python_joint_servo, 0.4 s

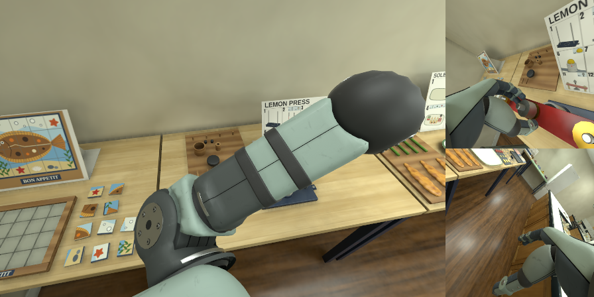R joints 167 21 31 130 52 -9 19, 445 -221 1182, 0 0 -100, 91 -42 0, 81, tips 13 -8 103, 20 86 105, 5 88 106, -9 34 55. L joints 131 -10 -16 79 40 -74 90, 492 346 1128, 0 0 -100, 69 -72 0, 40, tips 12 -13 105, 20 -65 105, 5 -65 105, -8 -34 55. Torso joints 819. Base. Head 65 46. Camera 89 73 1553, 29 63 -72, 91 -42 0
right.servo_j([2.919, 0.374, 0.539, 2.263, 0.903, -0.166, 0.338])
right.gripper.move(0.081)
right.move_thumb(0.013, -0.008, 0.103)
right.move_index(0.020, 0.086, 0.105)
right.move_middle(0.005, 0.088, 0.106)
right.move_ring(-0.009, 0.034, 0.055)
left.servo_j([2.289, -0.182, -0.271, 1.377, 0.707, -1.289, 1.572])
left.gripper.move(0.040)
left.move_thumb(0.012, -0.013, 0.105)
left.move_index(0.020, -0.065, 0.105)
left.move_middle(0.005, -0.065, 0.105)
left.move_ring(-0.008, -0.034, 0.055)
torso.move(0.819)
base.move(0.000, 0.000, 0.000)
head.move(1.137, 0.809)

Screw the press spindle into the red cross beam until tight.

right.move_index(0.020, 0.088, 0.106)
right.move_middle(0.005, 0.088, 0.105)
right.move_ring(-0.009, 0.033, 0.055)
left.servo_j([2.231, -0.175, -0.314, 1.289, 0.737, -1.413, 1.613])
left.gripper.move(0.024)
left.move_thumb(0.012, -0.021, 0.105)
left.move_index(0.020, -0.057, 0.105)
left.move_middle(0.005, -0.057, 0.105)
left.move_ring(-0.008, -0.034, 0.056)
